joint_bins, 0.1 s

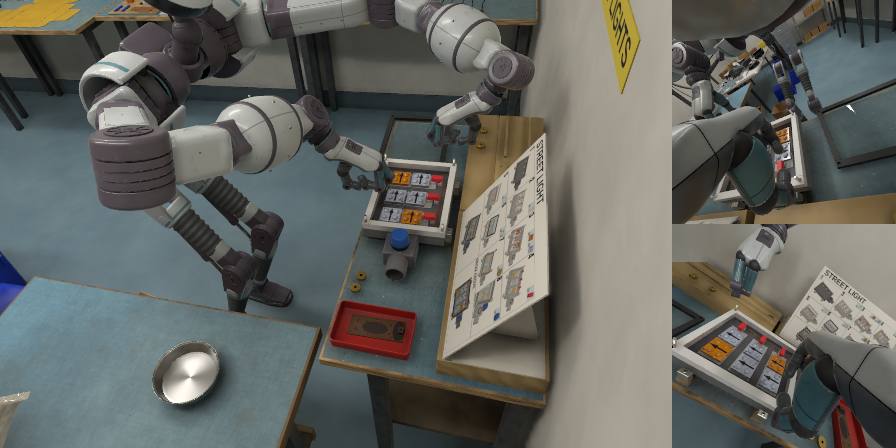R joints 145 42 -122 133 -129 66 -84, 619 -74 948, 4 0 -100, 99 12 4, 15, tips 24 34 133, 26 83 135, 9 54 94. L joints 124 28 -102 65 131 -102 -120, 776 153 948, -2 -1 -100, 92 40 -2, 15, tips 24 -33 133, 26 -83 135, 9 -55 93. Torso joints 395. Base. Camera 995 -906 1769, -35 61 -71, 91 39 -12

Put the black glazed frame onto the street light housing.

126 118 132 128 126 132 138 31 128 128 128 128 128 128 128 128 128 129 142 128 138 129 136 140 32 128 128 128 128 128 128 128 128 128 128 128 128 128
